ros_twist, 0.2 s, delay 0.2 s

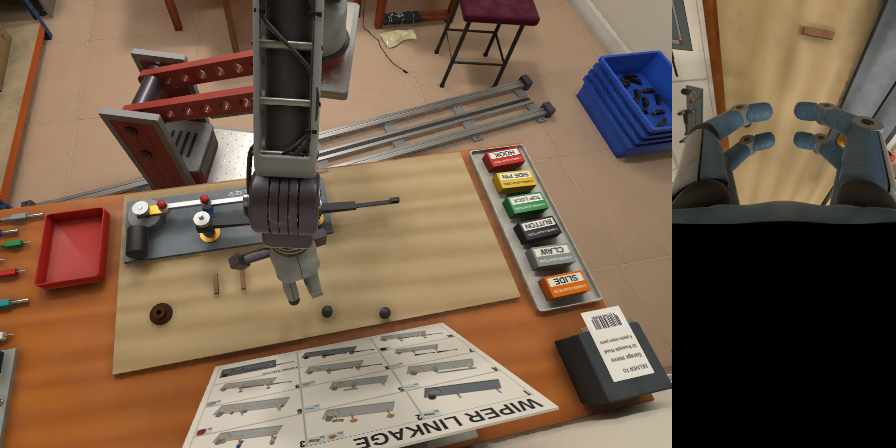R 343 -599 880, 0 0 -100, -47 88 0, 21, tips 19 -19 131, 18 18 131, -18 18 131, -18 -18 131. Base. Camera 405 -814 1508, 0 46 -89, 99 11 5

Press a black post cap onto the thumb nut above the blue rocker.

twist: {linear: {x: 0.116, y: -0.050, z: -0.021}, angular: {x: 0.00, y: -0.01, z: 0.04}}
gripper: {position: 0.021}
thumb: {thumb_x: 0.000, thumb_y: 0.000, thumb_z: 0.000}
index: {index_x: 0.000, index_y: 0.000, index_z: 0.000}
middle: {middle_x: 0.000, middle_y: 0.000, middle_z: 0.000}
ring: {ring_x: 0.000, ring_y: 0.000, ring_z: 0.000}
cmd_vel: {linear: {x: 0.000, y: 0.000}, angular: {z: 0.00}}
